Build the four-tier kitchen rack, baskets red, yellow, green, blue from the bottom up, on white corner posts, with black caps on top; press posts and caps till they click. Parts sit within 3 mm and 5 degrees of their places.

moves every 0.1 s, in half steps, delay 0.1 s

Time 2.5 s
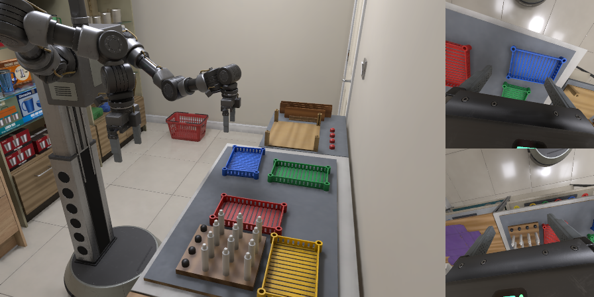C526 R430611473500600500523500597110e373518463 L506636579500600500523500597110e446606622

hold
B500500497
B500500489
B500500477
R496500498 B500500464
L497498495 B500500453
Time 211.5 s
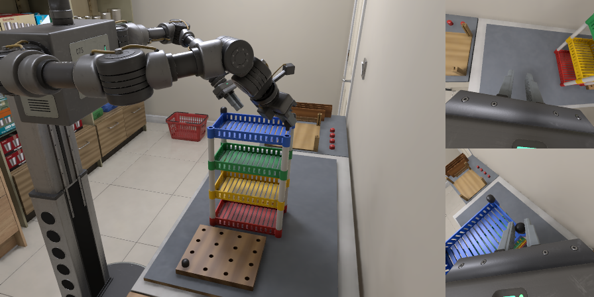C526 R547589474555571545564500423021e450543425 L518622597563571467453500412024e446553673

R499522498
R500524500
R498524501
R500520500
R500520500
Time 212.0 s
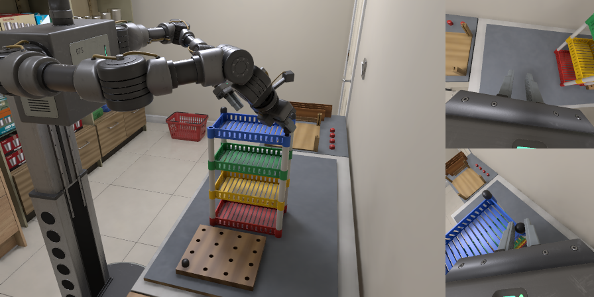C526 R547594474554571545564500423021e450546424 L518622597563571467453500412024e446553673

R500512500
hold
hold
R500506500499500503500
hold
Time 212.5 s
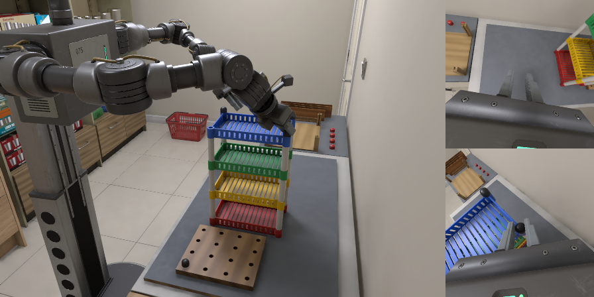C526 R547596474555570545564500423021e450547424 L518622597563571467453500412024e446553673

hold
R500506500500500500510
R500506500500500500506
hold
hold
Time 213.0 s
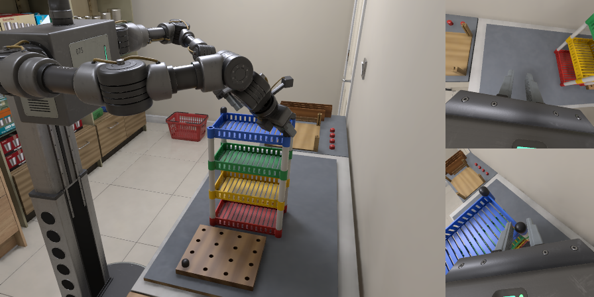C526 R547597474555571545564500423027e450548424 L518622597563571467453500412024e446553673

hold
R497488499
R496478498
R498472497
R496476498
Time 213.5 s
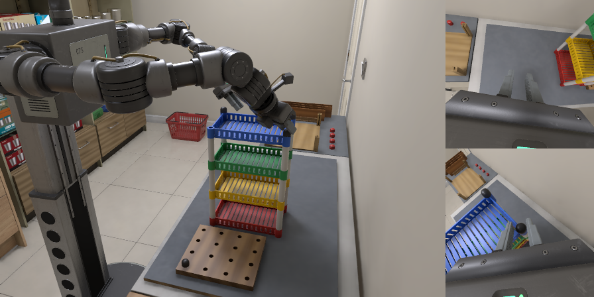C526 R547594474555571545564500423027e450546423 L518622597563571467453500412024e446553673

R497484499
hold
hold
R500500500500500500479
hold
hold
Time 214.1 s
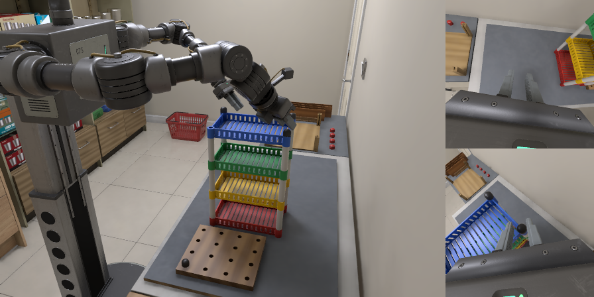C526 R546591474555571545564500423027e450544423 L518622597563571467453500412024e446553673

hold
hold
hold
R500502500
R500508500
R501516497
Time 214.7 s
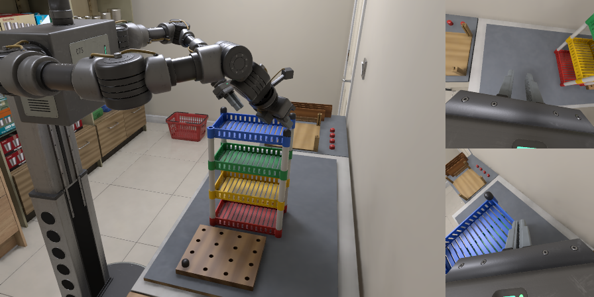C526 R546591474555571545564500423002e450544423 L518622597563571467453500412024e446553673

R502526496499500503500
R501536494499500506500
R503548493
R506558494498500508500
R506560494
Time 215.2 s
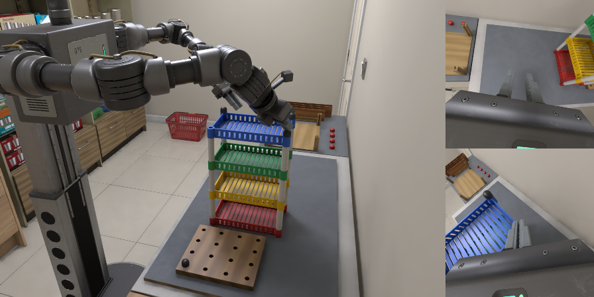C526 R547593474555570546564500423002e450546424 L517622598563570467453500412024e446553673

hold
hold
R504548492
R501534494496500508500
R501508497496500505500
